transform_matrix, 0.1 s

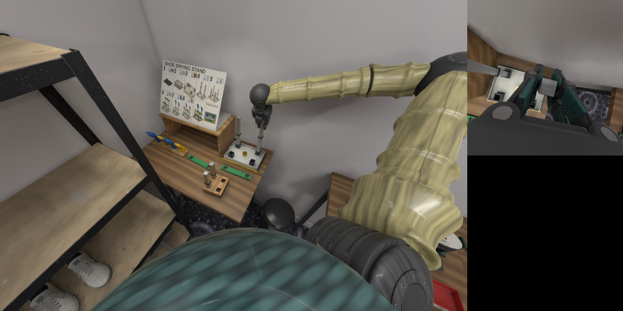R 670 -454 255, 29 -37 -88, -78 -62 0, 19. Base. Head -25 48. Camera 122 -34 753, 61 -28 -74, -41 -91 0
matrix: 0.549 -0.784 0.290 0.670 -0.690 -0.621 -0.371 -0.454 0.471 0.003 -0.882 0.255; gripper: 0.019
base: 0.000 0.000 0.000
head: -0.428 0.839

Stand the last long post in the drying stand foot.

matrix: 0.549 -0.784 0.291 0.670 -0.691 -0.621 -0.370 -0.454 0.470 0.002 -0.882 0.249; gripper: 0.009
head: -0.426 0.839
